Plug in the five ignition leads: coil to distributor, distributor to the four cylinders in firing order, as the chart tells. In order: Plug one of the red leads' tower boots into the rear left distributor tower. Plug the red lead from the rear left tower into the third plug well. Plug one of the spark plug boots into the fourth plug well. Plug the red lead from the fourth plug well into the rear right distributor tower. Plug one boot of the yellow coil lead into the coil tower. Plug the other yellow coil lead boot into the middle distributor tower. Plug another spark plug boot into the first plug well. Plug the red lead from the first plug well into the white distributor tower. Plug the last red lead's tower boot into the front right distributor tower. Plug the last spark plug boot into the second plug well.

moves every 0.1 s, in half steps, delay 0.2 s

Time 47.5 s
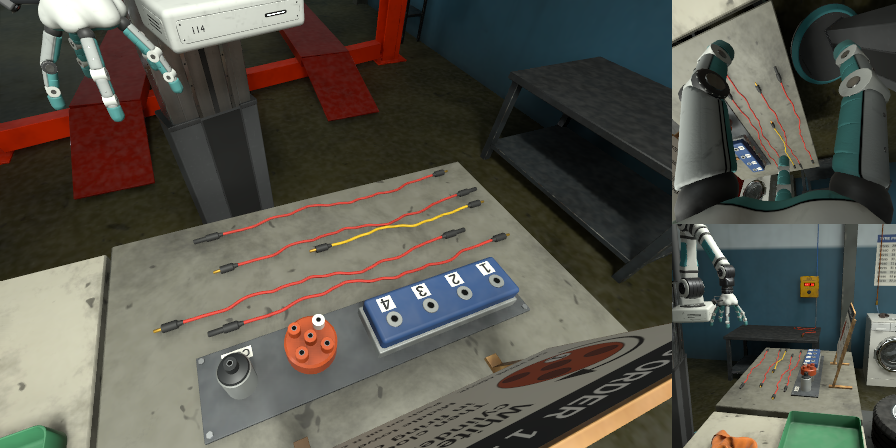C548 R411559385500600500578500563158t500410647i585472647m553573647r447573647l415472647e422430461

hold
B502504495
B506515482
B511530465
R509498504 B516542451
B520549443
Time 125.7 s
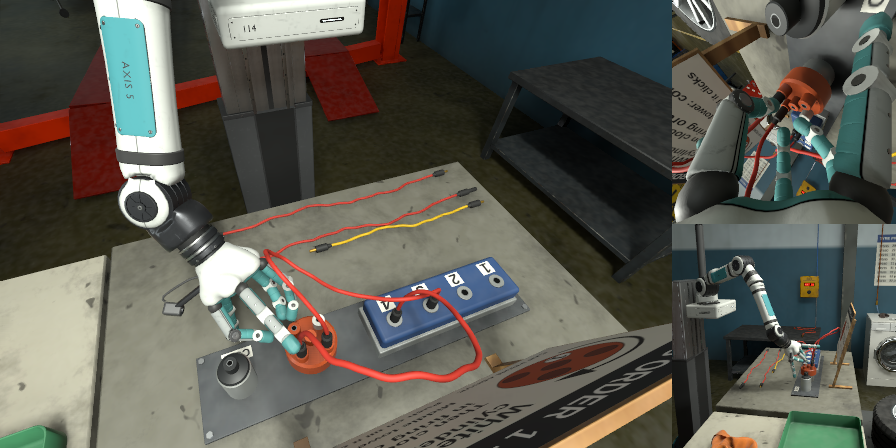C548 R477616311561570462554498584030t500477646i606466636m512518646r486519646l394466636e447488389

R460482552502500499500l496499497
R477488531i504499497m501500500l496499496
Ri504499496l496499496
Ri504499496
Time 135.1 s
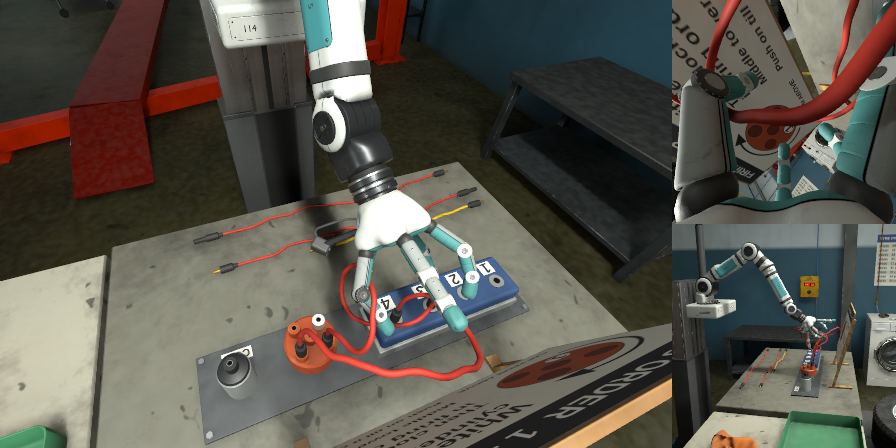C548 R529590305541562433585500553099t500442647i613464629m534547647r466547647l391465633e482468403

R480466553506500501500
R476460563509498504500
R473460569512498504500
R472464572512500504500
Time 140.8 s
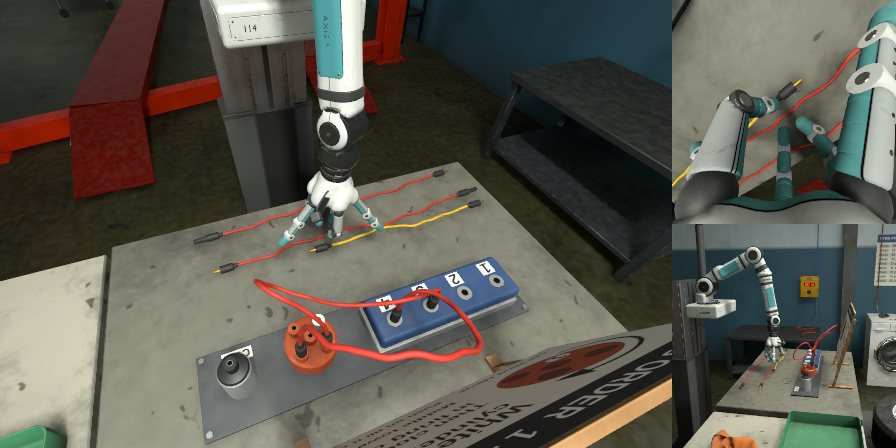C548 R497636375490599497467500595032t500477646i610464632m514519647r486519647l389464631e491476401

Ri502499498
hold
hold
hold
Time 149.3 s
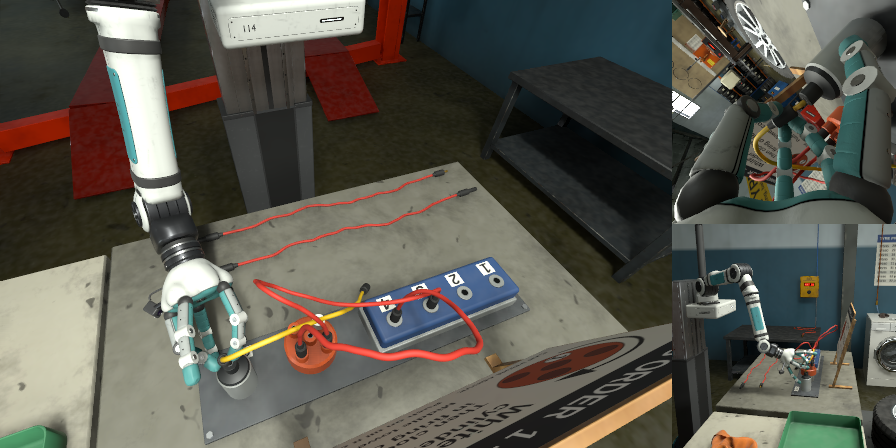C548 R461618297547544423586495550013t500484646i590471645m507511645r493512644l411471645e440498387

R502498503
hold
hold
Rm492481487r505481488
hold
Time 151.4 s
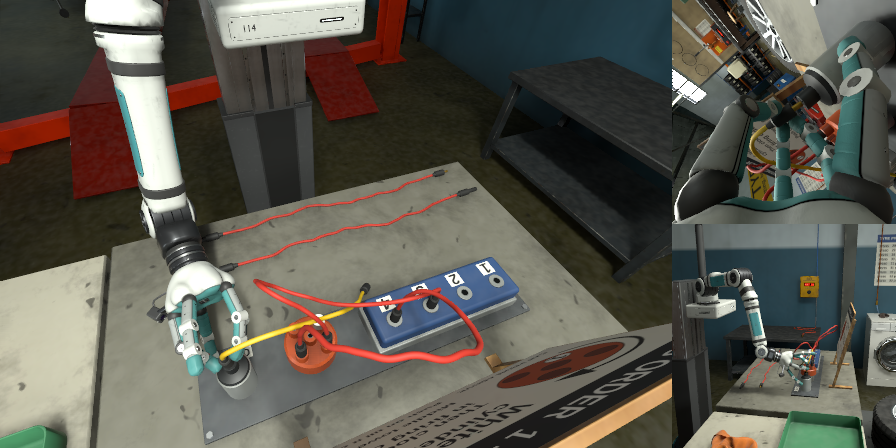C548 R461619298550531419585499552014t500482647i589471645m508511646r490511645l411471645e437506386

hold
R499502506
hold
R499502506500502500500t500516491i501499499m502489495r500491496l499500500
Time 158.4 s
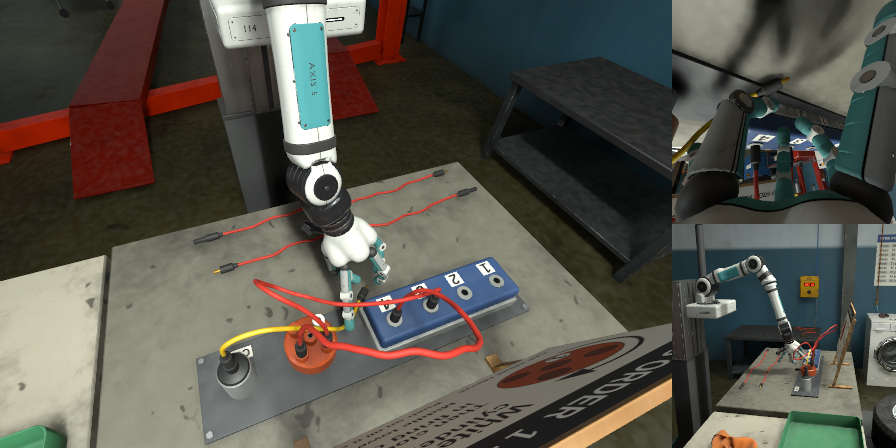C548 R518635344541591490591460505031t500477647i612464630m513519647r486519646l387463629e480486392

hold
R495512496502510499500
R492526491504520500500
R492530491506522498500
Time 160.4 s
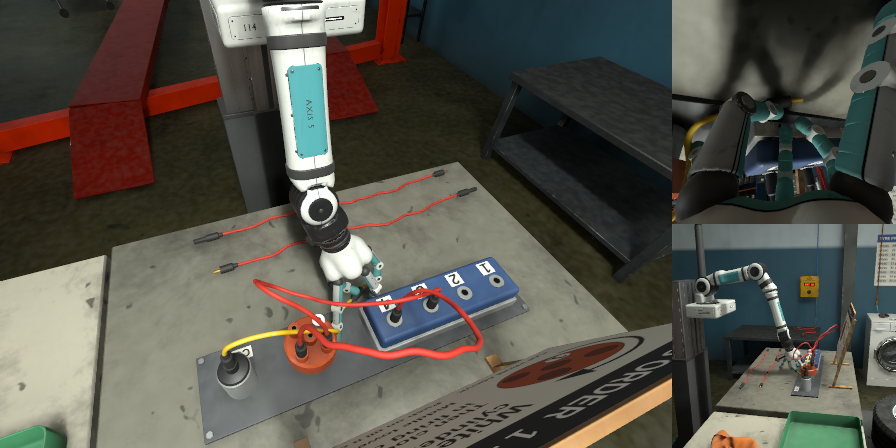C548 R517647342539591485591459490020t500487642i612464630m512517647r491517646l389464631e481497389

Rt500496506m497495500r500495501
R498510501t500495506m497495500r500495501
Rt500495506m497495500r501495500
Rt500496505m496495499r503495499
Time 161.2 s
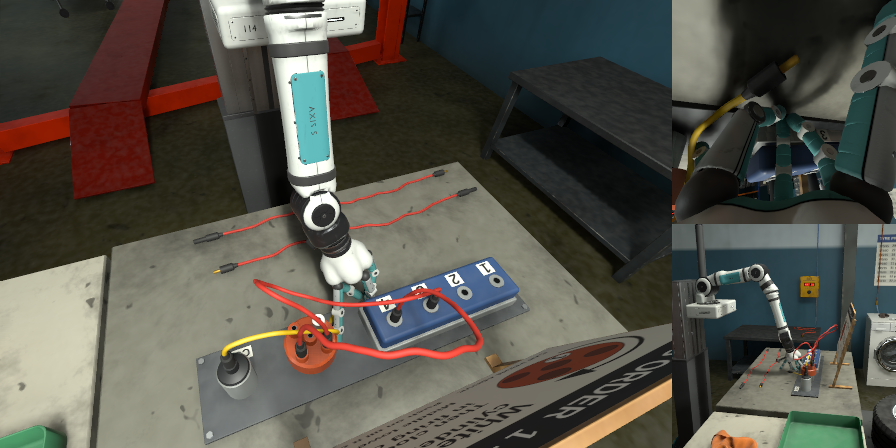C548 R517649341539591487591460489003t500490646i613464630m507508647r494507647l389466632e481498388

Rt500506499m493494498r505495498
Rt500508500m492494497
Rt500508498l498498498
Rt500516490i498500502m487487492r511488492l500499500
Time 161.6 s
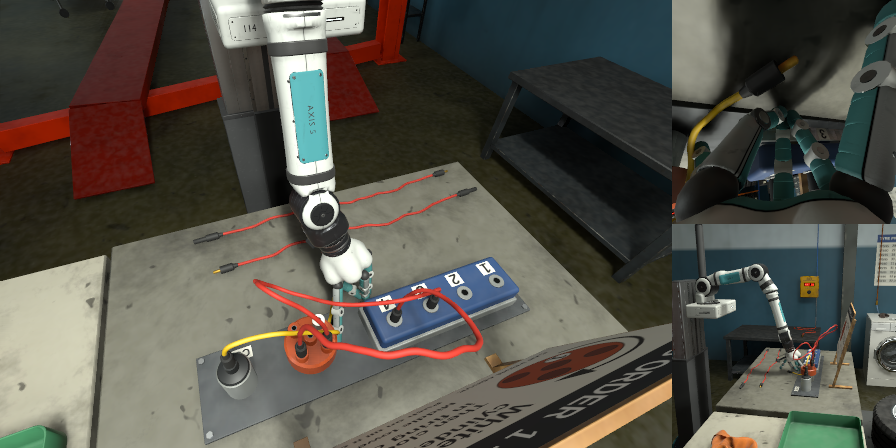C548 R517649341539591487591459488000t500493649i613464630m507505651r495504650l389465632e481498388

Rt500525481i495501504m481479484r517480485l503500502
Rt500530476i493502506m478474479r520474479l506501505
Rt500529477i494502505l506501505
Ri494502505l507501505
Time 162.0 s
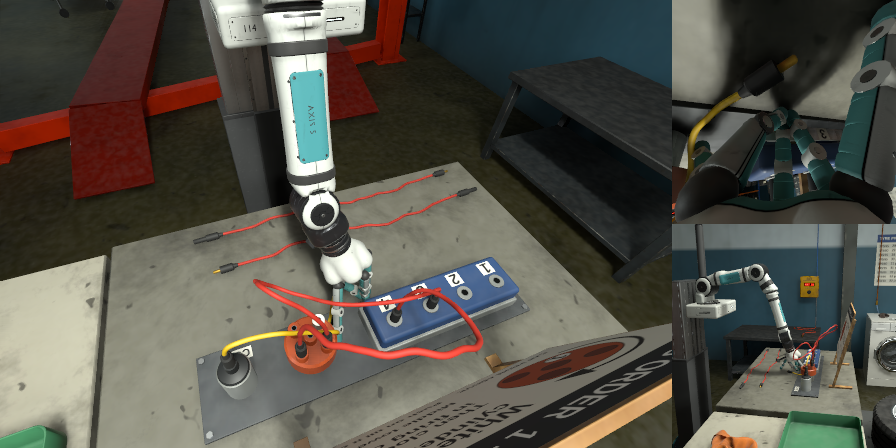C548 R517649341539591487591459488000t500495648i609465632m506503650r495504650l392466634e481498388

Ri494502505
Ri494502505l504500503
Ri494502505l505501503
Ri493502505
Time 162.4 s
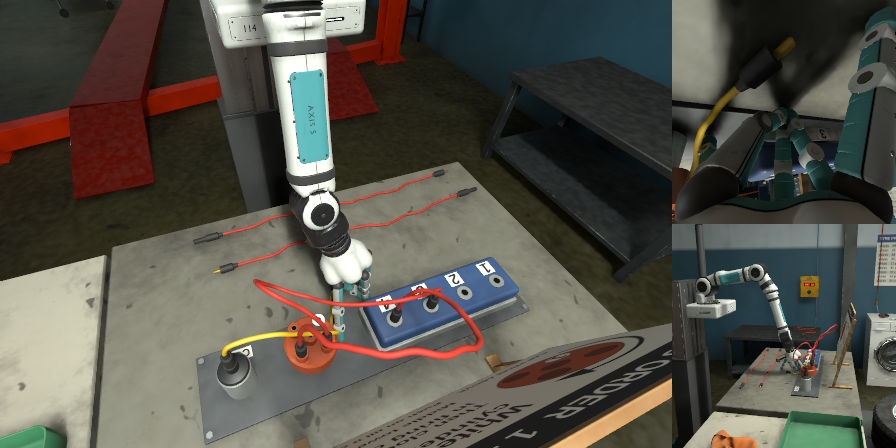C548 R517649341539591487591459488000t500495648i607466634m507502650r495504650l399468639e481498388

Ri493502505l503500502
Rl503500502
Rl502500501
Ri493501505l500499499
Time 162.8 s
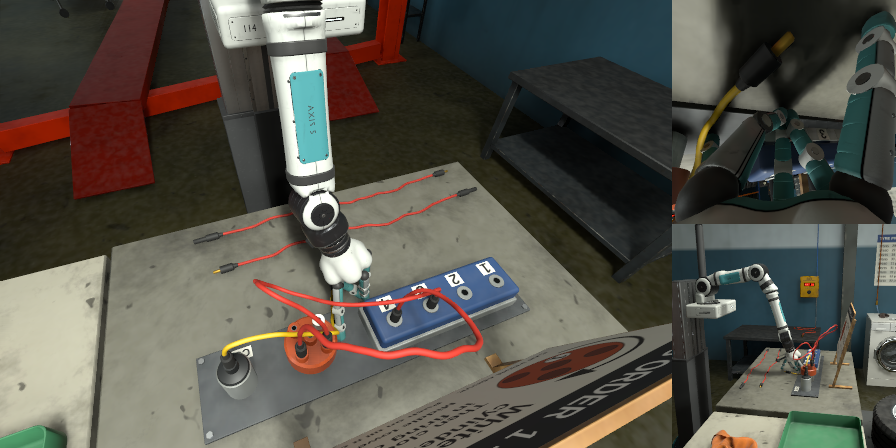C548 R516649342539591488591460488000t500495648i606467636m506502650r495504650l402469641e481498388

Rl500499500
Rl503500501
Ri494501504
Rl501500501
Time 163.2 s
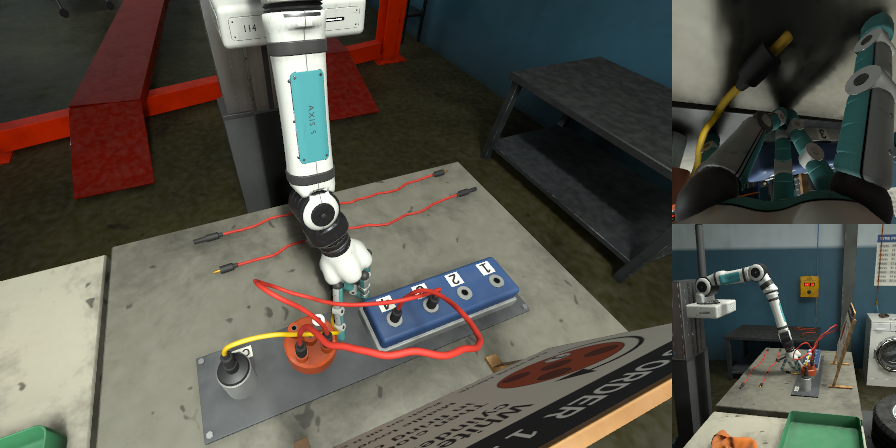C548 R516649342539591488591460488000t500495648i605467636m506502650r495504650l402469641e481498388

Rl504501502
Ri493501505l503500502
Rl498498498
Ri493501505
Ri494501504
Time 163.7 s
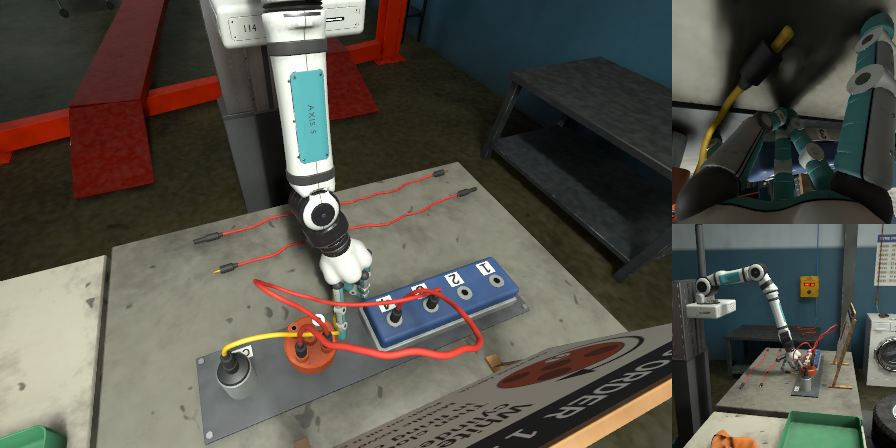C548 R516648341539591487591460488000t500495648i605467636m507502650r495503650l405470643e481498388

hold
hold
hold
hold
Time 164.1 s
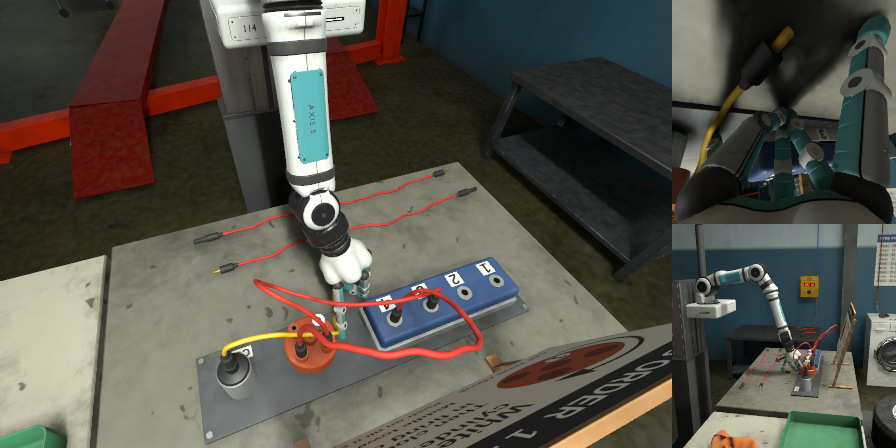C548 R516648342539591488591460488000t500495648i604468637m507502650r495503650l404470642e481498388

hold
hold
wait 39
R497484514t500528478m479477480r520476480
R495464529t500515488m488489491r513486488l495497497
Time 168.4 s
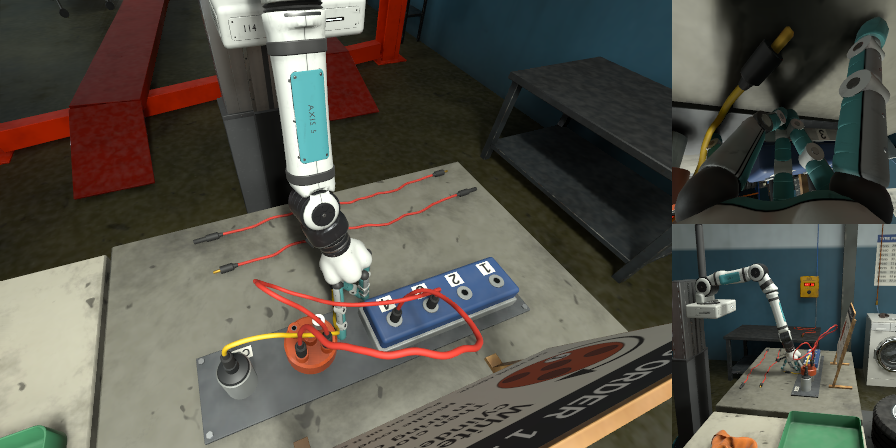C548 R516648342539591488591460488000t500495648i603468638m507502650r495503650l403470642e481498388

R493454538500500500500t500497495i505498496m499504496r500503496l491496493
R491454539505502504500t500484499i513495489m507516499r492515498l486495489
R493462530510504508500t500484500i513495490m508516498r492516499l490497492
R493472523513504513500m507515500r491515501l492498493
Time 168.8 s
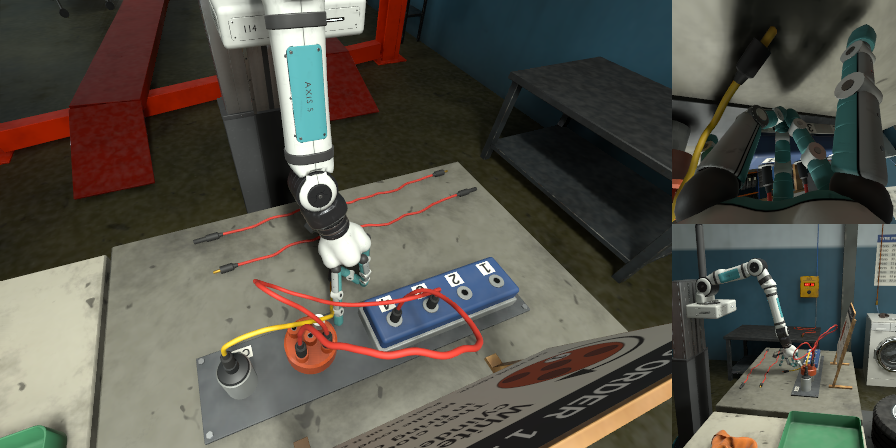C548 R515641348538592488591460487000t500492646i599468641m507502649r494504648l398467639e480490390

R493478519511506517500m504508499r496507499l494498495
R495480518506506517500m501504499r498502499
R495478522504508517500t500499500i504499496l497499497
R493476523504510517500
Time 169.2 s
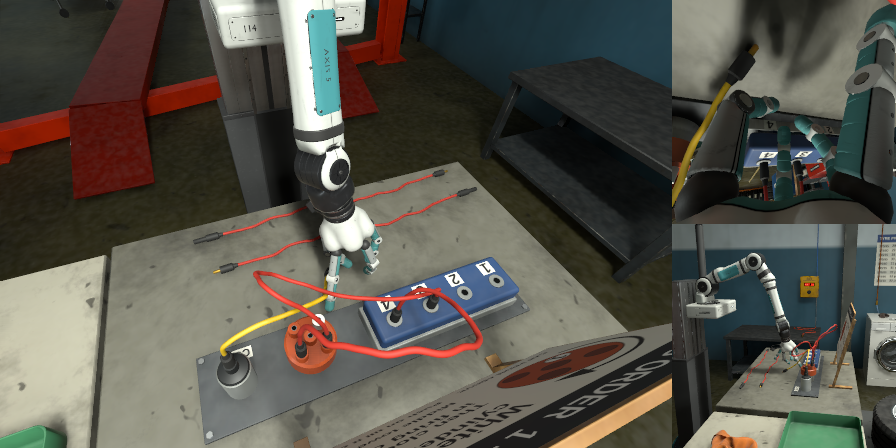C548 R514635353527596494594473480030t500477647i609464633m514518647r486519647l387464629e483481395

R493476523501508513500
R491480520499508510500i502499498
R494486513
Rl498499497
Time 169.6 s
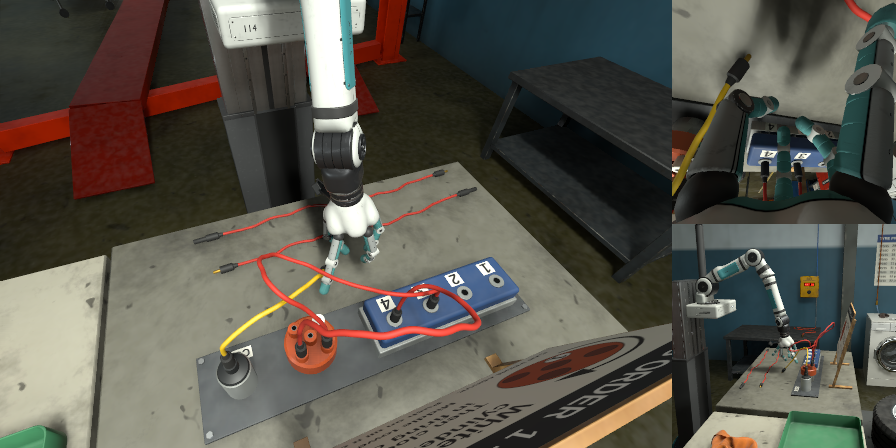C548 R512630358516598494595483474031t500476647i609465633m514519647r486519647l388464630e486475400

Ri504499496
hold
hold
Ri502499498
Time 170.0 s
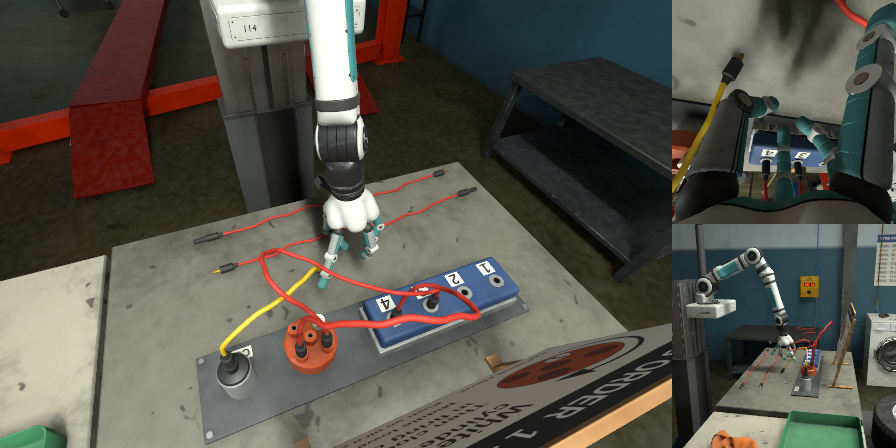C548 R512630358516599493595483473031t500476647i609464633m514519647r486519647l389464631e486475400

hold
Rl497499497
Ri504499496l498499498
hold
R498498504l496499496
R503496519500496500500
R507494541497490499500
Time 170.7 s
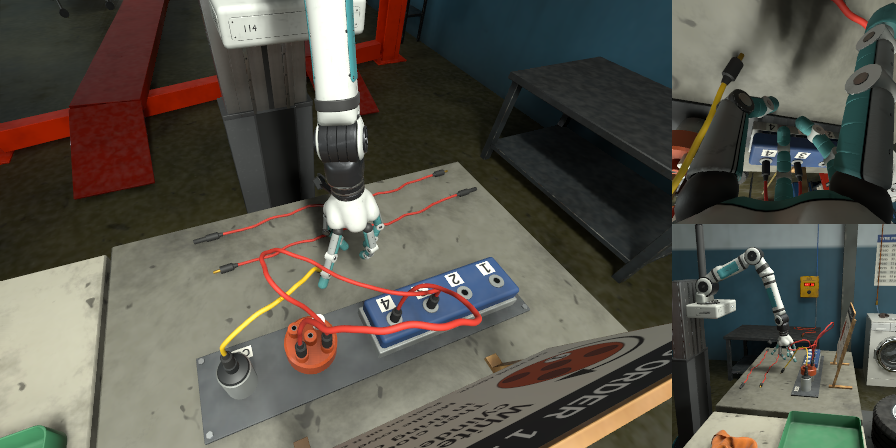C548 R512630358516599494595483473031t500476647i609464633m514519647r486519647l390464632e486475400

R498494556493486504500
R482496561491486508500
R461502546489490512500
R443510527486492516500
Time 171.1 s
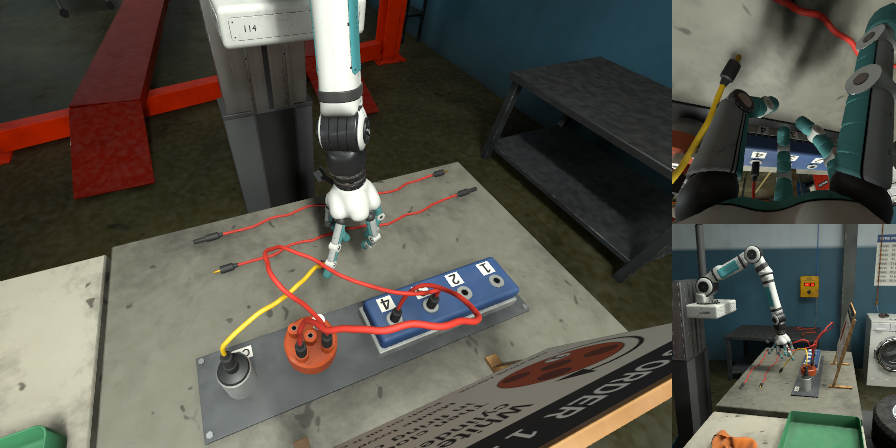C548 R513629366515599492597484480031t500476647i609465633m514519647r486519647l389465631e488472403

R443514496486496516500
R449520476485498514500
R456522461484500512500
R465520456486500511500l497498497
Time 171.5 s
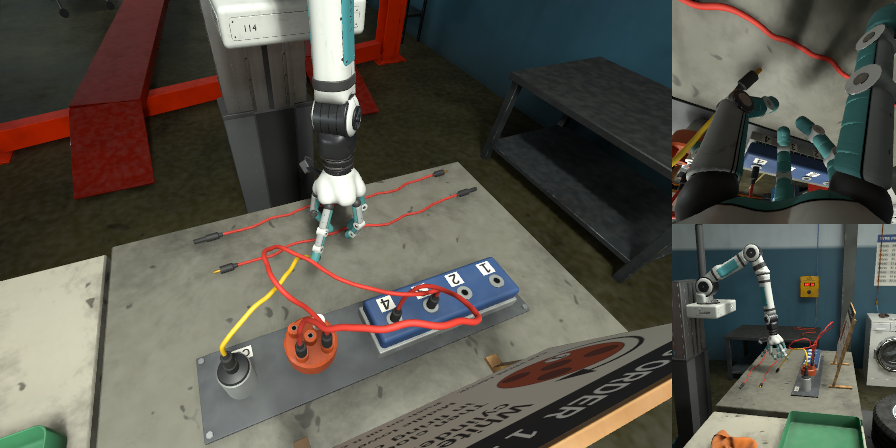C548 R503631370505598483599492487031t500476647i609465633m514519647r486519647l389465631e488470404

R475516461489500509500
R482510471
R488504484l499500499
hold
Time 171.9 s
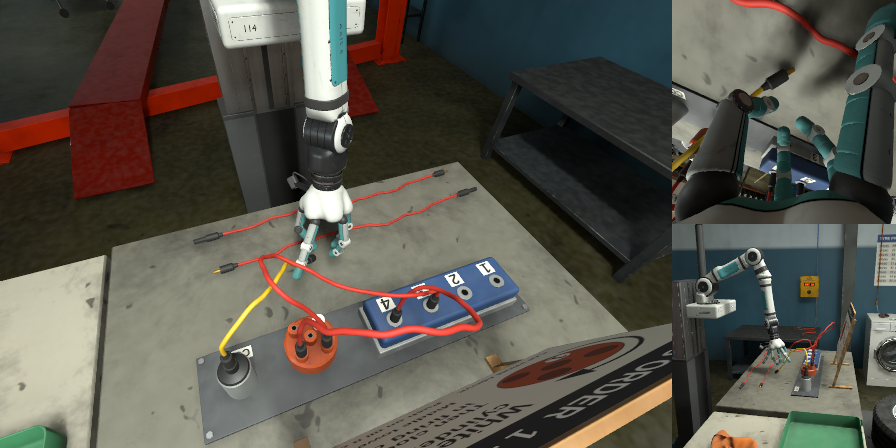C548 R496635361497597474599499488031t500476647i609465633m514519647r486519647l388464630e487476400

hold
hold
hold
R504486514
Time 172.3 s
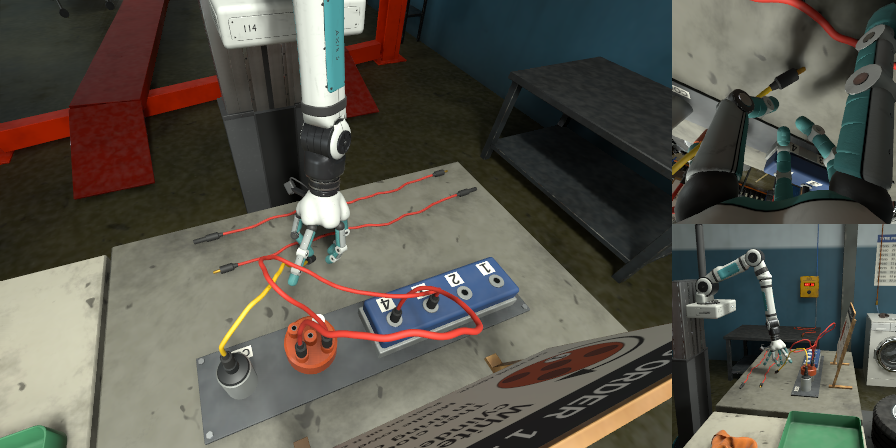C548 R494636359497596473599500488031t500476647i609465633m514519647r486519647l387464629e486477399

R512472526
R515462535
R519458540
R517458541
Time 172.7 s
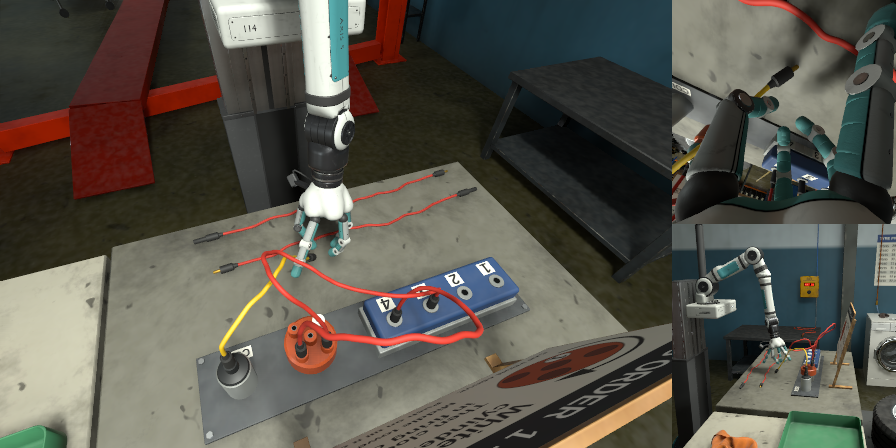C548 R497631363497596473599500488031t500476647i609465633m514519647r486519647l387464629e488472403

R515462538
R512470530
R508480521
R502490511
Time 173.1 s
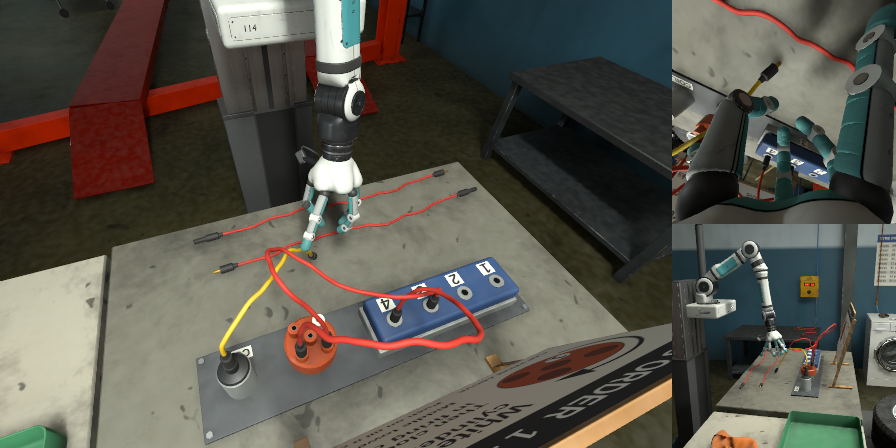C548 R500624370497596473599500488031t500476647i609465633m514519647r486519647l387464629e490465409

R498496504
hold
hold
hold
R484498520501500502500
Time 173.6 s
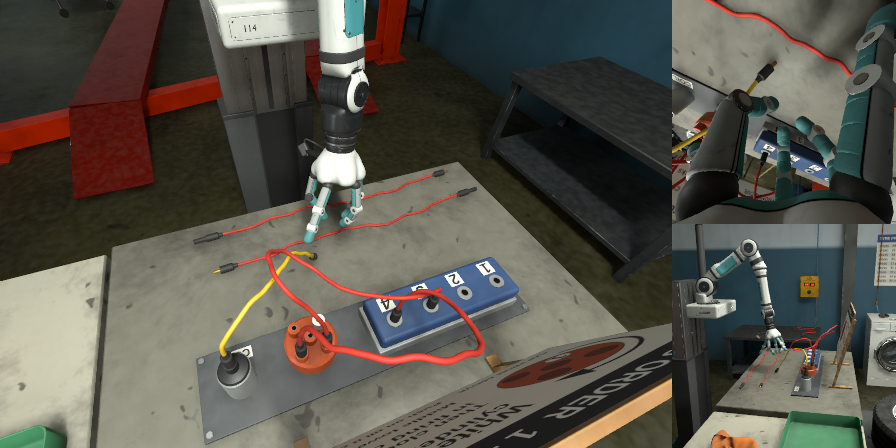C548 R501622372497596473599500488031t500476647i609465633m514519647r486519647l387464629e491463411

R469502534504500502500
R458512527504500502500
R453526511504502502500
R457540492503504501500
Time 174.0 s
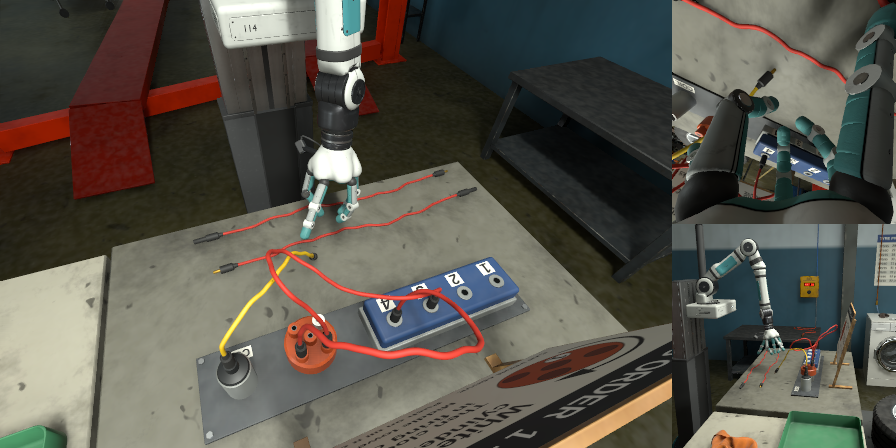C548 R498622376496597475599501488031t500476647i609465633m514519647r486519647l387464629e490462411

R468546476
R481548467499500498500
R495546465498500497500
R501538471498500497500
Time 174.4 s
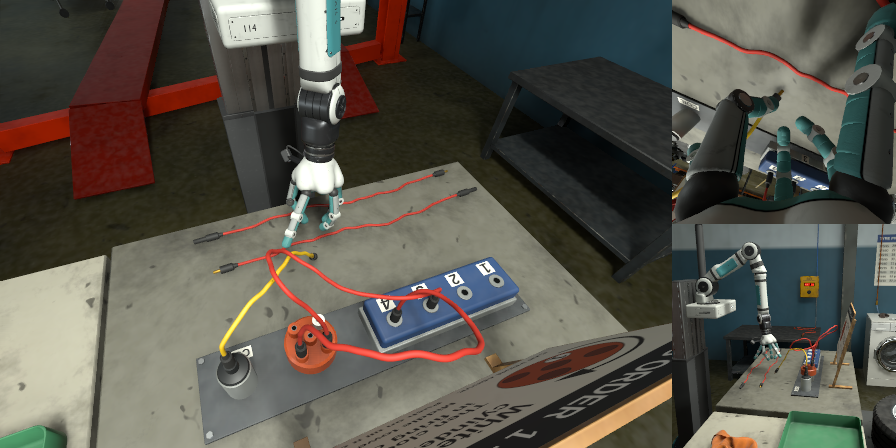C548 R490630374495597477599502486031t500476647i609465633m514519647r486519647l387464629e486469404

R500526478
R500512488
hold
hold
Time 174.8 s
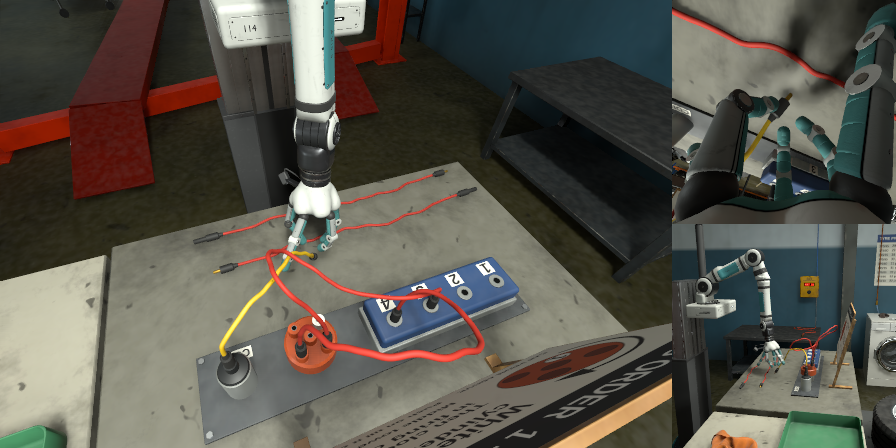C548 R490639367496597476599500486031t500476647i609465633m514519647r486519647l387464629e486478398

hold
hold
R498512494
R500524488
R499526487
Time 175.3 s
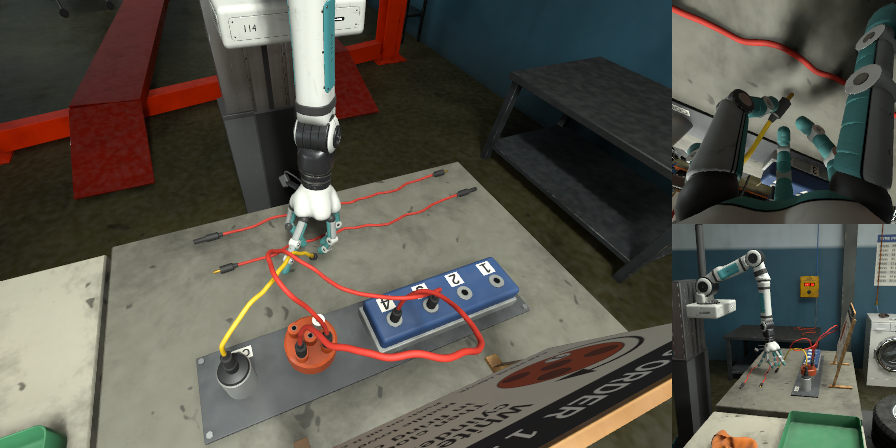C548 R490640367496597476599500486031t500476647i609465633m514519647r486519647l387464629e486479397

R500520488
R500514493
R500508496
hold
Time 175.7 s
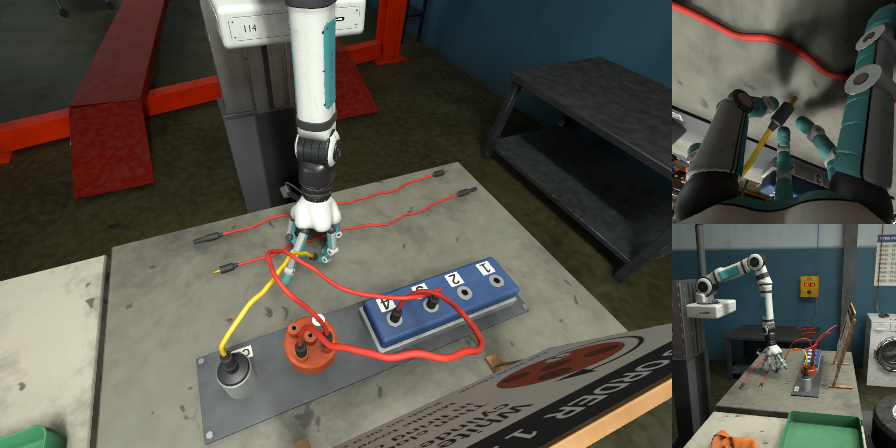C548 R490645364496597476599500486031t500476647i609465633m514519647r486519647l387464629e486484395

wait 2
Rt500504500m498497500r502497500
Rt500505500m497496500r503496500
Rt500505500m497496500r503496500
Rt500505500m497496500r504496500
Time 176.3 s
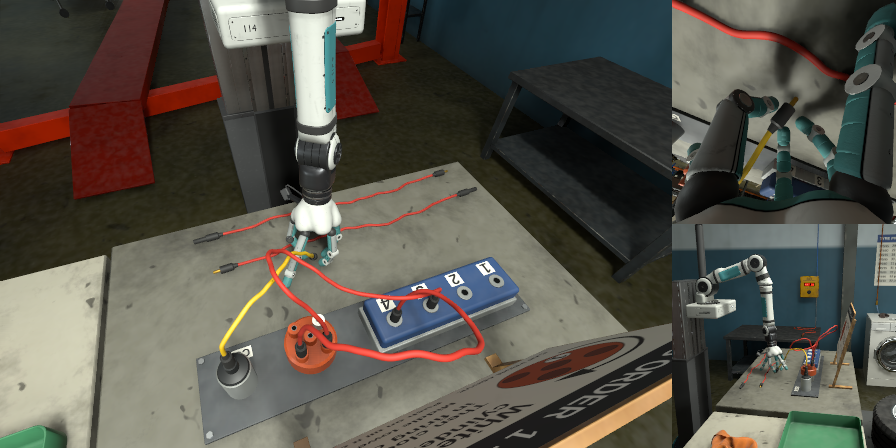C548 R490646364496597476599500486028t500478647i609465633m513518647r487518647l387464629e486485395

Rt500505500m497496500r504496500
Rt500505500m497496500r504495500
Rt500501499m499499499r501498499
Rt500510494i503499498m495492495r506492494l503501502
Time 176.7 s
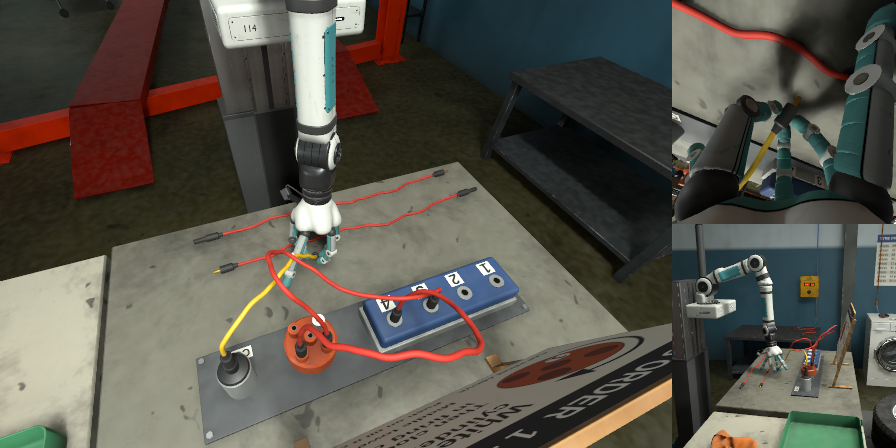C548 R490646364496597476599500486018t500483647i609465633m510514647r490514647l387464629e486485395

Rt500520487i499500500m490486489r511485488l506502505
Rt500526482i496501503m487481485r513481485l506502505
Rt500524483i494502505l506502505
Rt500522485i494502505l506502505
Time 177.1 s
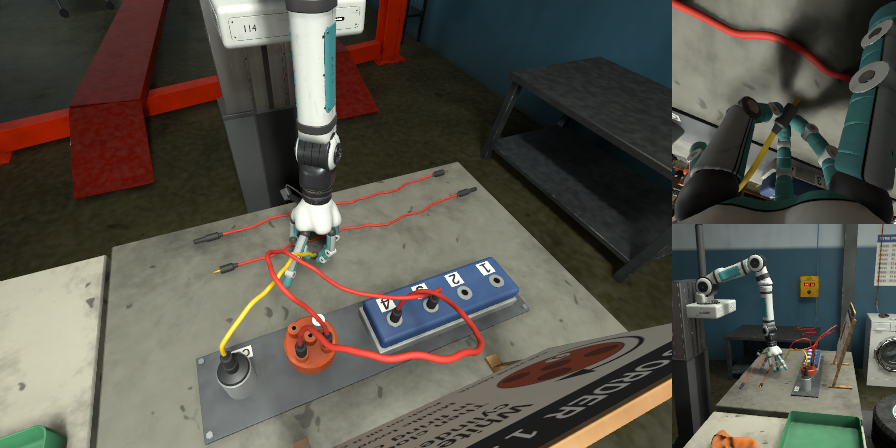C548 R490646364496597476599500486012t500486646i609464632m509512646r492511646l390465631e486485395

Rt500520485i494502505m489483487l506502505
Ri494502504r512484487l506502504
Ri495502504l507502504
Rt500511493i499500501m494491494r506492494l501500501
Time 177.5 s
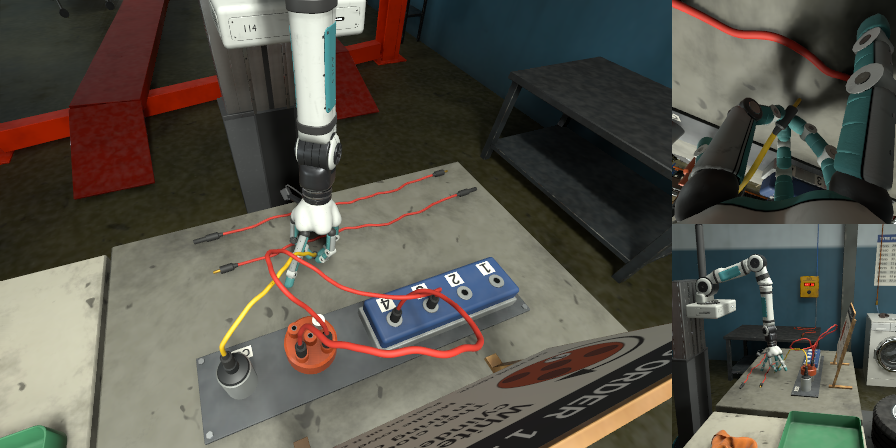C548 R490646364496597476599500486008t500489644i603466638m507511645r493510645l397467637e486485395

Rt500500501i503499498m500499500r500499500l496499497
Rt500499500m500501500r499500500
Ri502499498m500500499r500500499l497499498
Rt500501498i502499498m500500499r500500499
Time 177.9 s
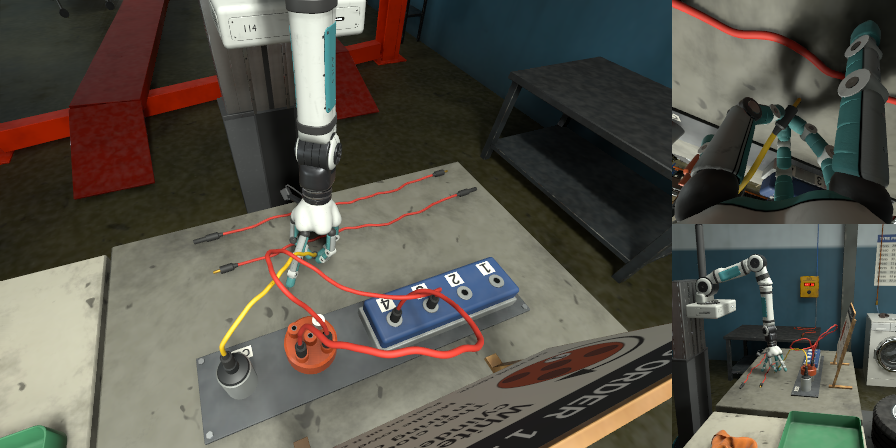C548 R490646364496597476599500486010t500487645i600467640m508511645r492511645l400468639e486485395

Rt500500499i503499498m501500499r500500499
Rt500497499m503503499r497504499
Rt500492500i506498495m505506500r495507500l495498496
Rt500491501m506507501r495507501l493498494
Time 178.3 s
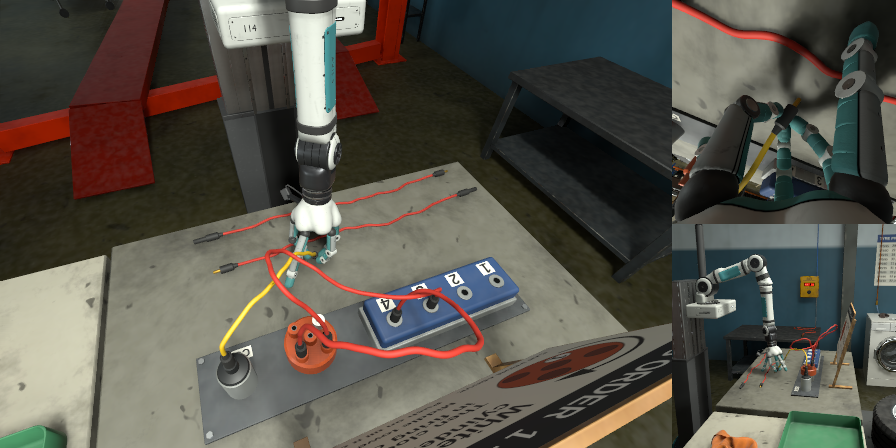C548 R490646364496597476599500486015t500484645i600467640m509514645r491512645l397467637e486485395

Rt500495502i504499497m503504502r497504502l493497494
Ri511497490m501501501l495498496
Ri511497491l497499497
hold
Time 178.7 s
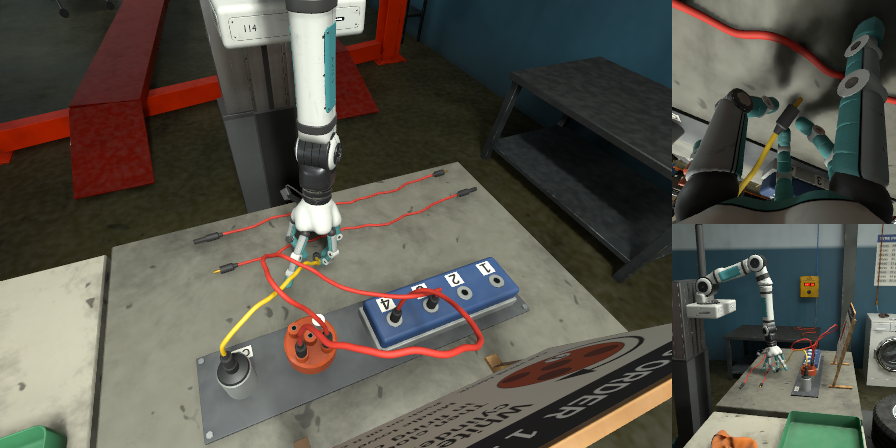C548 R490646364496597476599500486032t500476646i603466638m514520646r486519646l390464631e486485395

Ri504499496l498499498
R498494501i503499497
R498484501
R498478501i504499496l499500499
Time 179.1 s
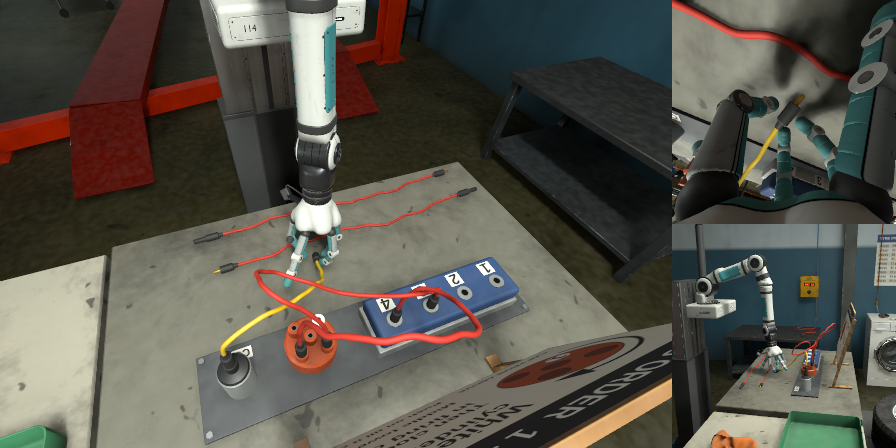C548 R490646364496597476599500486031t500476647i611464631m514519646r486519647l390464632e486485395

R497476502i503499497
R497480502
hold
R498498501
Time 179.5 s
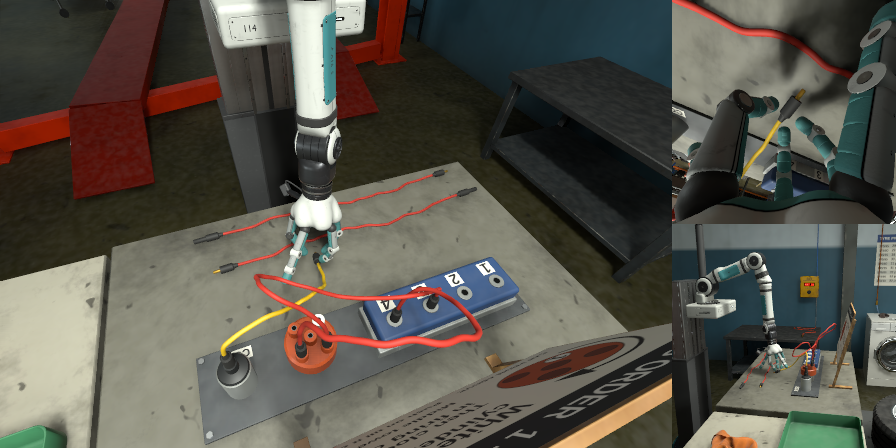C548 R490642364496597476599500487031t500476647i611464631m514519646r486519647l387463629e486481396

hold
hold
hold
hold
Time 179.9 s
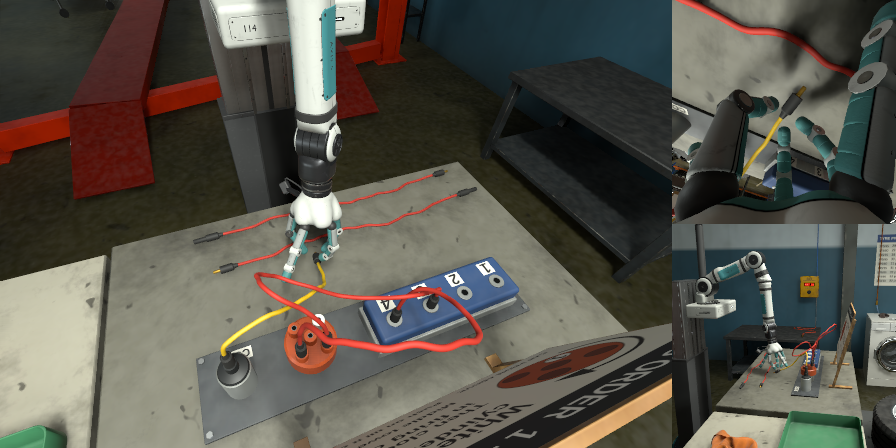C548 R490641363496597476599500487031t500476647i611464631m514519646r486519647l387463629e485480397

hold
R501500502502492503500
R501500502504482510500
R504500502506480513500
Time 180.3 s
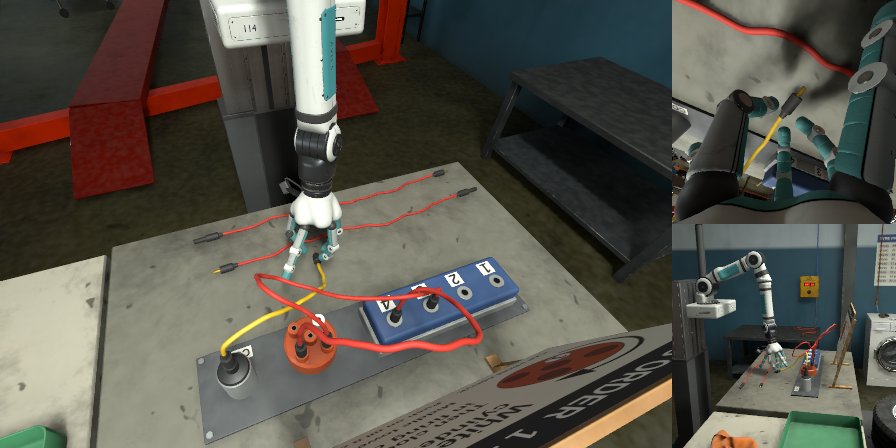C548 R490641364496597476599501487031t500476647i611464631m514519646r486519647l387463629e486480397

R504502502506480513500
R504502502505478511500
R504504502505480511500
R501514502504488507500
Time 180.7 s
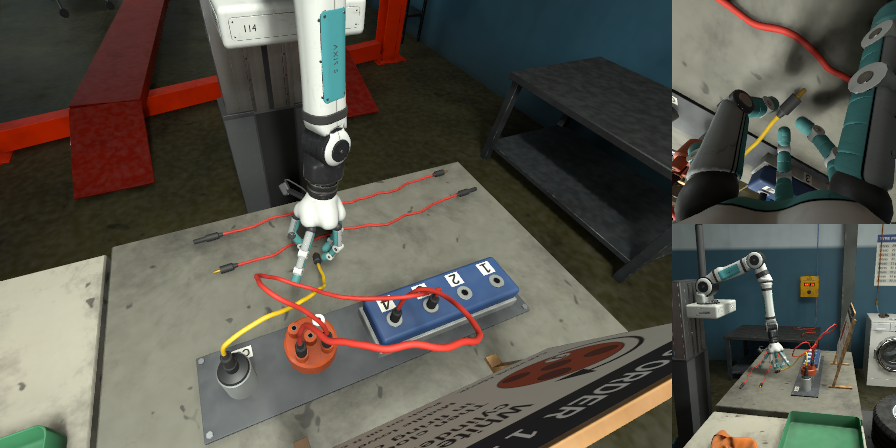C548 R491641364491597479599510503031t500476647i611464631m514519646r486519647l387463629e489481397

R499526503
R497526502
R497520502
R496512500
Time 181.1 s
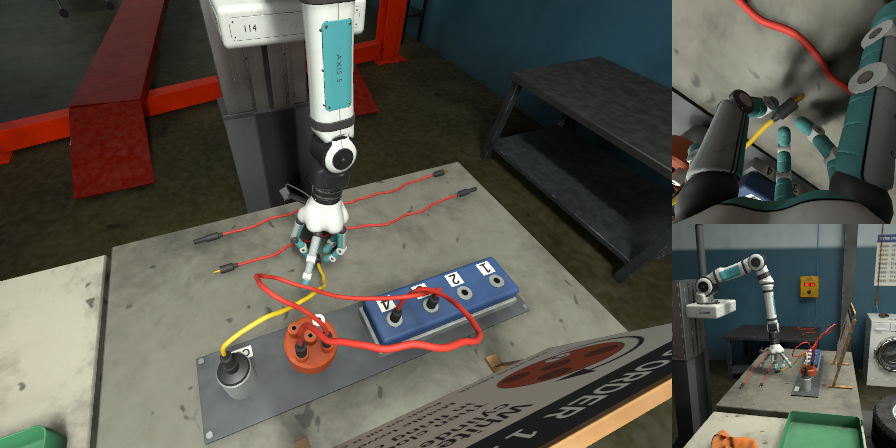C548 R492646364488597480598514510031t500476647i611464631m514519646r486519647l387463629e490486396

R498508501
hold
hold
hold
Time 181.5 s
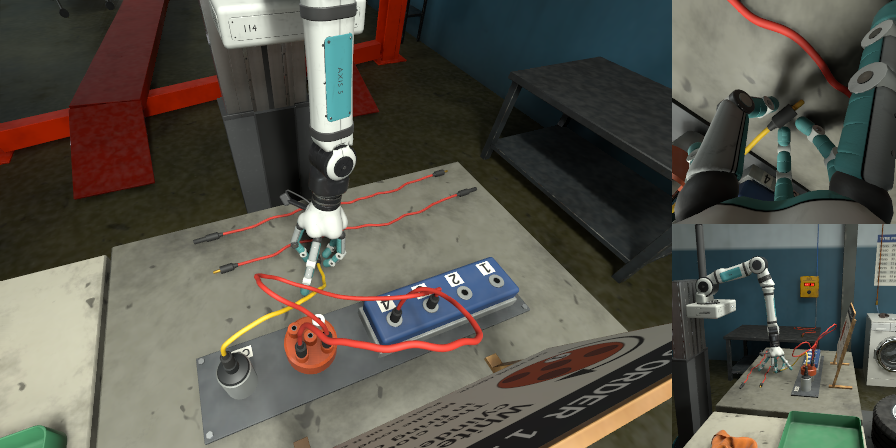C548 R492648364488597480599514510031t500476647i611464631m514519646r486519647l387463629e491488395

Rt500504500i501499498m499498500r502497500
Rt500505500m498496500r503496500
Rt500505500r503496500
Rt500505500i503499497m497496500r503496500
Rt500505500m497497500r503496500
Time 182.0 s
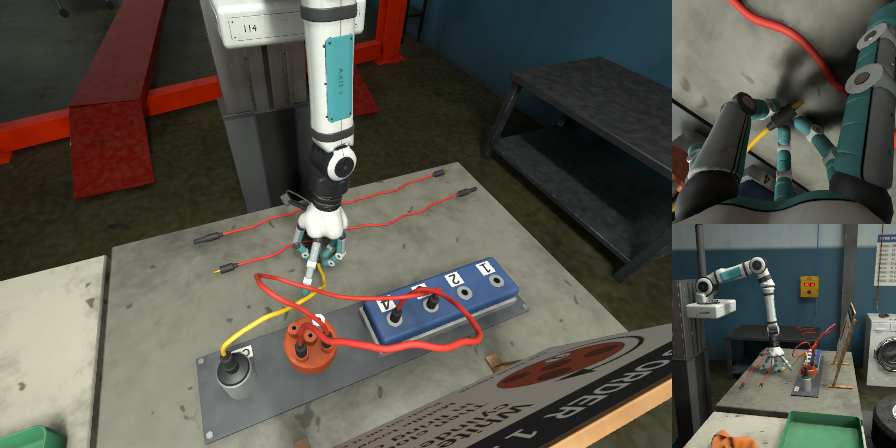C548 R492648364488597480599514510025t500480647i609464632m513517646r488517647l387463629e491488395

Rm497496500r503495500
Rt500500499m497496500r500499499
Rt500502499m500499500r501497499
Rt500513493i502500498m495493495r507491494l502501502
